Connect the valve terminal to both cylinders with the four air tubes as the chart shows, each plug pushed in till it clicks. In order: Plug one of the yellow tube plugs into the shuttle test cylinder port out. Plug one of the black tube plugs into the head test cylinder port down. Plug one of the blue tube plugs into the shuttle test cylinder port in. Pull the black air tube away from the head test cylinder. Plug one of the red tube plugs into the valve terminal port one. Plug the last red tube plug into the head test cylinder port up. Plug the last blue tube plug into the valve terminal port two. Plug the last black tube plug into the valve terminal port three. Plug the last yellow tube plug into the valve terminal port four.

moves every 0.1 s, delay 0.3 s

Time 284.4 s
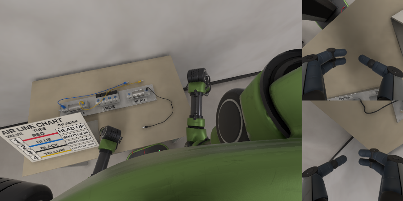C566 R569693352498594534412483545025t500479630i512521630m488520630e548652258 L442732286510599496410511542026t500522630i512479630m488479631e440648201 E481567

B429500500
B427500500
B425500500
B425500500
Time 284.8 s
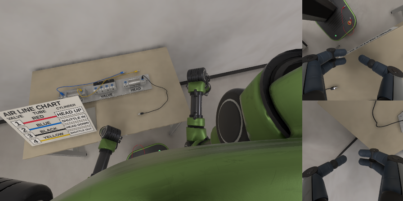C566 R569693353498594534412483545025t500479630i512521630m488520630e548652260 L442732286510599496410511542026t500522630i512479630m488479631e440648203 E481567

B426500500
B430500500
B433500500
B438500500
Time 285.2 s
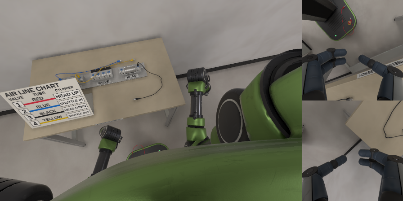C566 R569693353498594534412482545025t500479630i512521630m488520630e547652261 L442732287510599496410511542026t500522630i512479630m488479631e439648204 E481567

B443500500
B451500500
B458500500
B466500500
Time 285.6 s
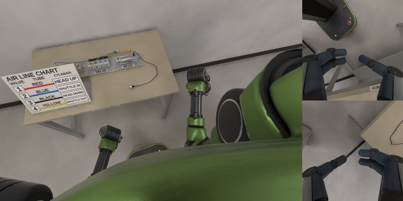C566 R569693354498594534412482545025t500479630i512521630m488520630e548652258 L442732287510599496410511542026t500522630i512479630m488479631e440648201 E481567

B474500500
B484500500
hold
hold
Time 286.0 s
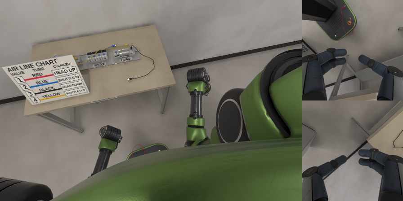C566 R568693354498594534412482545025t500479630i512521630m488520630e548652259 L441731287510599496410511542026t500522630i512479630m488479631e440648202 E481567

hold
B500500500
hold
hold
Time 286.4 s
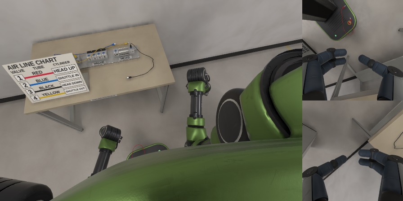C566 R569693354498594534412482545025t500479630i512521630m488520630e549652258 L442732287510599496410511542026t500522630i512479630m488479631e441648201 E481567

L499497499502504501500t500502500i500499501m500499500
R500499498 L497496502504509503500t500504500i500496501m500496500
R499500499 L494494506506514505500t500512502i500488502m500488502
L493492507507518506500t500503500i500497500m500497500
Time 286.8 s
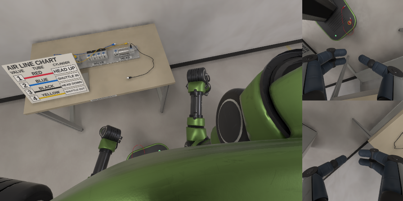C566 R569693353498594534412482545025t500479630i512521630m488520630e549652257 L442732287510599496410511542026t500522630i512479630m488479631e441648200 E481567

R499500498 L492491508509521507500t500509502i500491502m500491502
R499500497500500501500 L491490508509522507500t500503501i500498499m500498499
L492490508510522507500t500511508i500489508m500490508
R499500497499499501500 L492490508510522508500t500508507i500493506m500493506
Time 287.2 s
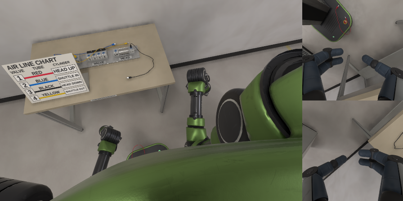C566 R569693353498594534412483545025t500479630i512521630m488520630e549652257 L440730289505600500417504555040t500529631i512472632m488472632e440647198 E481567

R499500498 L493490508510522508500t500511512i500486513m500486513
R499500498 L493489508510522508500t500504505i500496505m500496505
R499500498 L494489508510522508500t500509506i500494505m500494505
R499500498 L495490508510522509500t500503503i500498503m500498503
